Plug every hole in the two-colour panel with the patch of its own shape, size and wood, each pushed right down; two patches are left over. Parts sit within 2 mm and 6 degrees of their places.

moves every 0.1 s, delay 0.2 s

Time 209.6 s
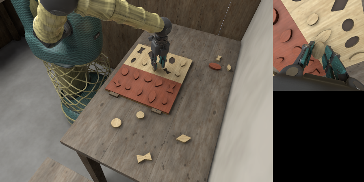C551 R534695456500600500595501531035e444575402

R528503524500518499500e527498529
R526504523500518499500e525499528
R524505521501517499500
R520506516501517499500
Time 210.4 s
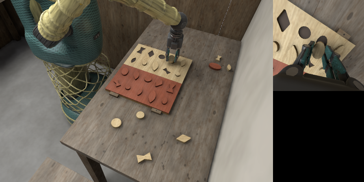C551 R554699473500600500598500478035e465573427

R500500501
R499499501500500500500
R500500500
hold
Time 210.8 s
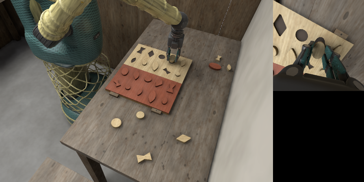C551 R555699474500600500596500474035e466573430

hold
hold
R501502503
R501504506e505504502
R501506506e505504501
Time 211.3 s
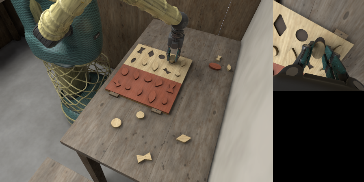C551 R555699474500600500596500474035e467573430

R501506504
R501506502500499500500
R501507501
R500506500500498500500
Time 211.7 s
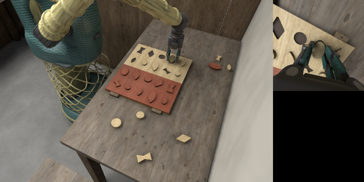C551 R556702477500600500597500474035e469574431

R499505500500498500500
R500506500500502500500
R501505500500505500500
hold
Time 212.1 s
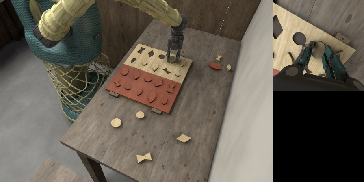C551 R556704477500600500597500476036e470575431

R500501499500499500512
R500501499500498500500
hold
hold
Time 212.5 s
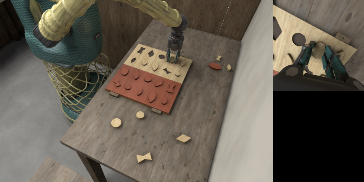C551 R556705477500600500597500474042e470575432

R500498501
R500492500e497498497
R500487500e494496496
R500490501
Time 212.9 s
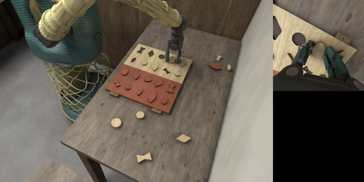C551 R556704477500600500597500474048e470575432

R500496502500499500500
hold
hold
R500500500500500499460
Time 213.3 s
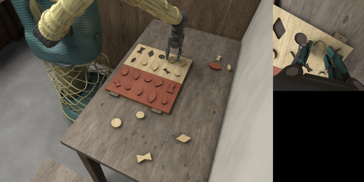C551 R556701477500600500597500475048e468574431

R500500500500500500460
R500500500500500500460
R500500500500500500468
hold
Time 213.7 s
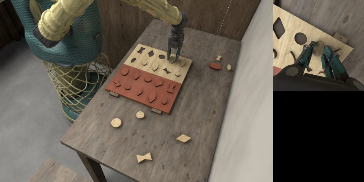C551 R556701477500600500597500475019e468574431

hold
hold
R500504500
R500507500
R500508500
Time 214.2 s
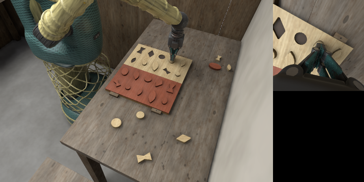C551 R556701477500600500597500475000e468574431

R500506500
R500504501
hold
hold
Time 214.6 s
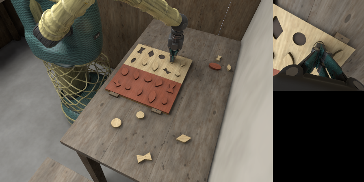C551 R556703477500600500597500475000e470575431

R500498500
R499493499500500500540e495498496
R494489490500501500540e489496490
R488489479500502500540e483493485
R483490468500502500535e476492479
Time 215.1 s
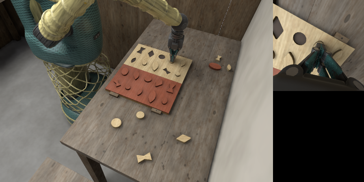C551 R556702477500600500597500475000e469574431

R479491460500502500500e472492474
R476494455500502500500e469494472
R475494453500502500500e468495471
R475496452500502501500e468498472
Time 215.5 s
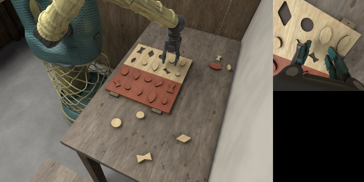C551 R549698463500600500596500472054e459571422

R475497452500503501500e468498473
R475499453499503500500e468500474
R475499452499502500500e467501475
R475499452499502501500e467503476
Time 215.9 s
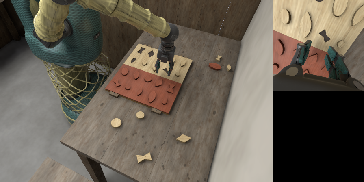C551 R538696442500600501595500469054e444570408

R475501452500502501500e468504477
R475502453500503500500e468505478
R475502453499503500500e468506479
R475503452e469508480
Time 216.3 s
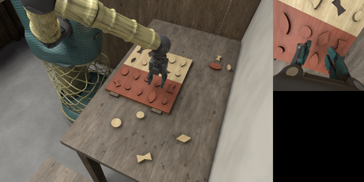C551 R527696421500600501594500466054e429571397

R476504453499502501500e470509481
R477506455499503501500e473510483
R479507459500503500500e477509485
R483508467500502500500e482508488
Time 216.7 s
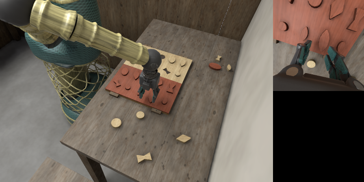C551 R516698400501600500593500462054e415575387

R487508476499502500500e489506492
R492507485e494504496
R496503492499501501500e498502498
R498501497
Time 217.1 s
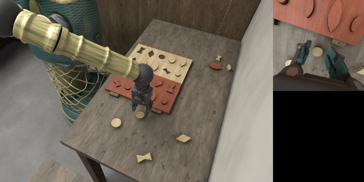C551 R508701384501600501591500459054e406579381

hold
hold
hold
hold
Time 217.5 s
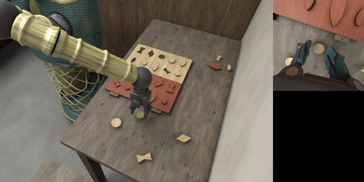C551 R507702382500600500591500458054e405580380

hold
hold
R501500501
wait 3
R500504500
R500509500
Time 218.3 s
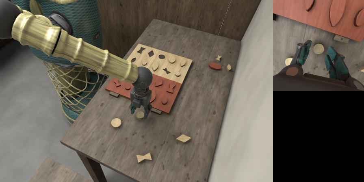C551 R507702382500600500591500458054e406580380

R500511501
R501509501
R501506501
R500504500
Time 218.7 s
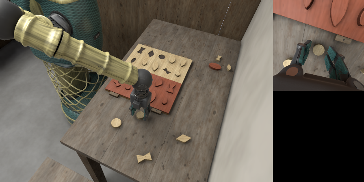C551 R507706382500600500591500458054e407580380

hold
hold
R500500501500500500460
R500500501500500500460
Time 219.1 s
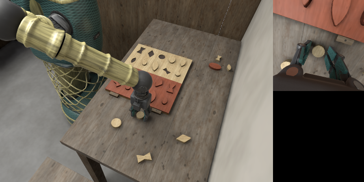C551 R507708382500600500591500458054e408581380

R500500501500500500460
R500500500500500500462
hold
hold
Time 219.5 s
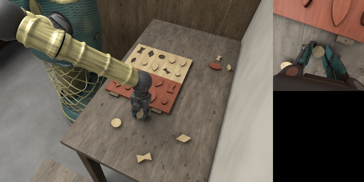C551 R507708382500600500591500458038e408581380

R500501501
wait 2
R500493501e495500499
R501485502
R503482511
R507484522
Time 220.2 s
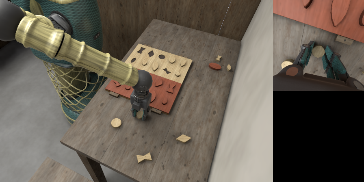C551 R507706382500600500591500458038e408581380

R512485533e510488513
R514486542e515487515
R516489548e520485519
R517491551e523486521
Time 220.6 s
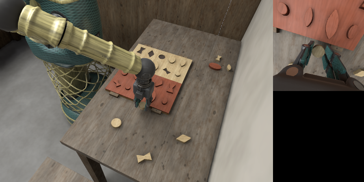C551 R511699393500600500591500458038e409576384

R518493552e525487522
R517494551e526488523
R517496552e527490524
R518497552e527491524
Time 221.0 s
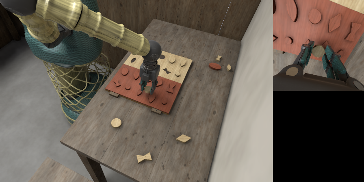C551 R518695416500600499591500458038e420570394

R518498551e528492526
R517499551e528493527
R517501551e529495527
R518501551e529497528
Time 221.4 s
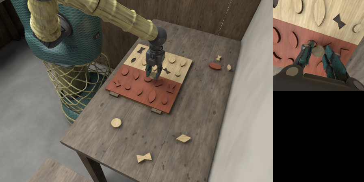C551 R526694438500600499591500458038e432565406

R518502552e529498529
R517503551e529499530
R516505548e528501530
R516507543e525503527
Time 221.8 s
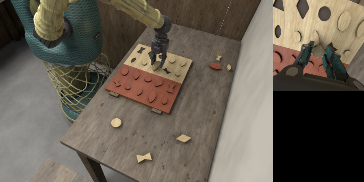C551 R533695461500600500591500458038e446563420

R513507536e521504522
R509506527e516503517
R506505518e511502511
R503504510e507502506
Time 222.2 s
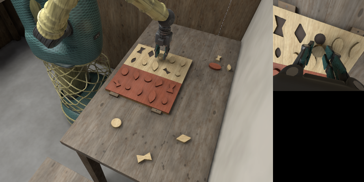C551 R539698479500600500591500458038e457564433

R501502504e503501502
hold
R500500500
hold
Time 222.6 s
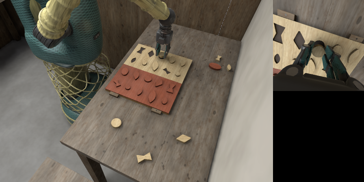C551 R540699483500600500591500458038e460565436

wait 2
R501501503
R503504505
R503506506
R502506505
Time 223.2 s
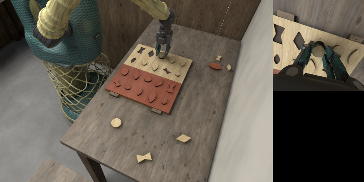C551 R541700484500600500591500458038e461565437

R501506502
R500507500
R500506499500497500500
R500505500500496500500e503505495
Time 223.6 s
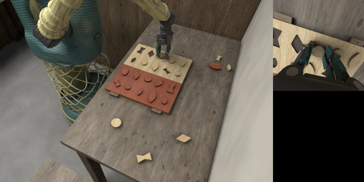C551 R542703486500600500591500458038e463566439

R500505501500502500500e502503500
R501505501500508500500e502500506
R501502501500504500500
R501499501500498499512
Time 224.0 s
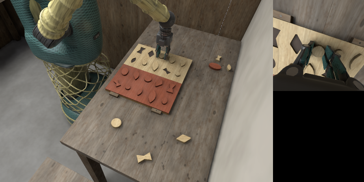C551 R541705485500600500590500457038e464567439

R501499501500497499500
hold
R500500500
R500499499
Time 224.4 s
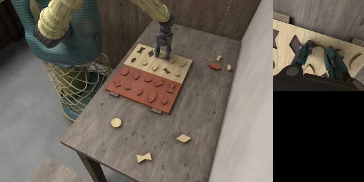C551 R542705486500600499591499458050e464567439

R500492500
R500486500501499500500
R499489500
R499497499
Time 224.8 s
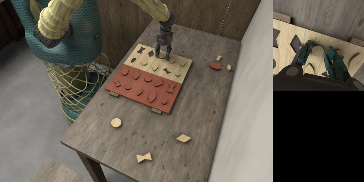C551 R542702486501600500591499458050e464566439

hold
R500500500500500500460
R500499500500500500460
R500499500500500500460
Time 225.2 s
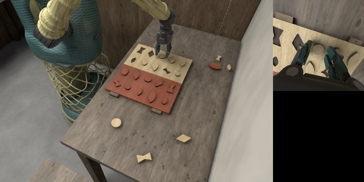C551 R541701485501600500591500458050e462565438

R500500501500500500464
hold
hold
R500501500
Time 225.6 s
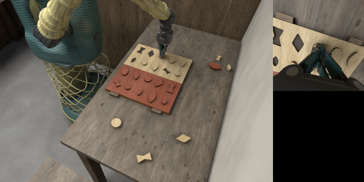C551 R541701485501600501591500458000e462565438

R500504500
R500507500
R500508500e505504499
R500506500e504504499
R500504500e502502500
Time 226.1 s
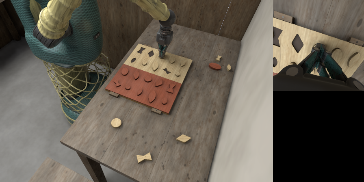C551 R541702485501600500591500458000e463566438

Re502502500
hold
R500504500500500500500
R500503500
R500498500
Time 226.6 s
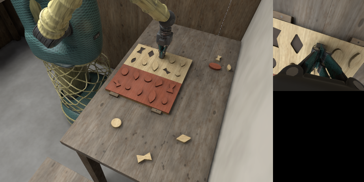C551 R541703485500600500591500458000e463566438

R500493498500500500540
R500489489500503500540
R502490477500506500540e490498486
R503492465500508500525e489500481
R504493457500510500500e487500480
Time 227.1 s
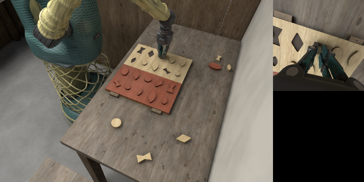C551 R541701483501600500590500457027e461565437

R505493454500511500500e487501479
R505494451500511500500e488502479
R505497449500511500500e488503480
R505497449499511500500e489504481
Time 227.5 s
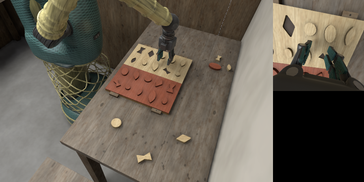C551 R543697466501600500583500444052e456565428

R504497450499511500500e491505482
R505497450500511500500e492505483
R505499449500510500500e493507483
R505499449499510500500e494508483
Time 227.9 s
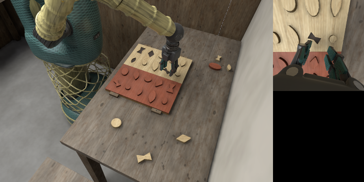C551 R546696443500600500572500431052e451567418

R505499450499511500500e495508485
R505500450499511500500e496509485
R505501450499511500500e498510485
R505501450499511500500e498510486
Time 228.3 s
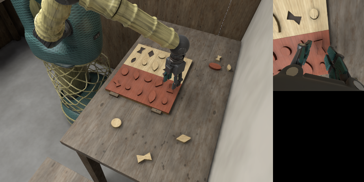C551 R548695420500600501560500420052e448571410

R505501450500511500500e499511486
R505502451500510500500e501513486
R505503450499511500500e501513486
R505503450499511499500e503514487
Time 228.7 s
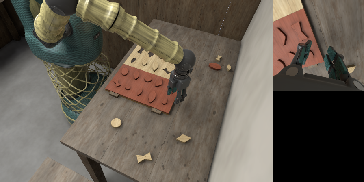C551 R551696398500600501546501411052e447576403

R505504450499511499500e504516487
R505505451499511500500e505518487
R504506453499511500500
R504507457499510500500
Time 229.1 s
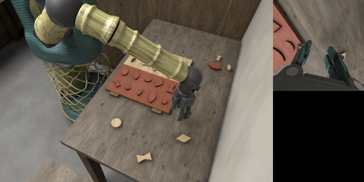C551 R553697375501600500530500405052e448583397

R504506466499510500500
R503507475500509500500
R502505484500507499500
R501504491499505499500
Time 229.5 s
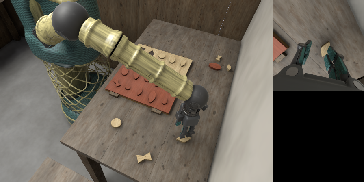C551 R555701356500600500514500401052e452591392

R501500496
Re499502498
hold
hold
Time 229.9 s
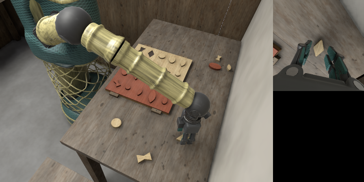C551 R556702351501600500506500400052e453593391

R500500501
hold
hold
hold
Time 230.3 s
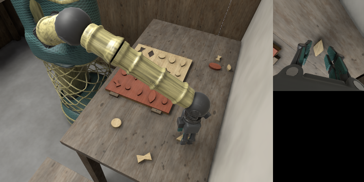C551 R556702351501600500507500400052e453594391

R500504501
R500508501
R500510500
R500510500
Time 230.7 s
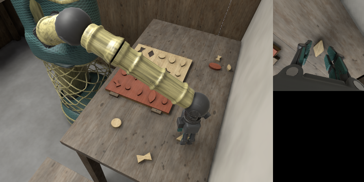C551 R555704351501600500507500400052e453594391

R500508501
R500504501
R500501500
hold
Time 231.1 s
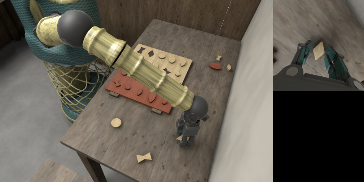C551 R555708351501600500507500400052e454596391

R500500500500500500460
R500499501500500500460
R500499501500500500460
R500500500500500500490
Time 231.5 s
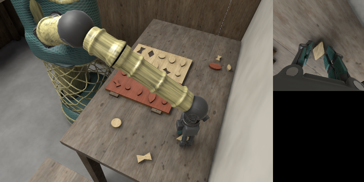C551 R555708351501600500507500400038e454596390

R500500500500500500490
R500501500500500500490
hold
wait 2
R500501501
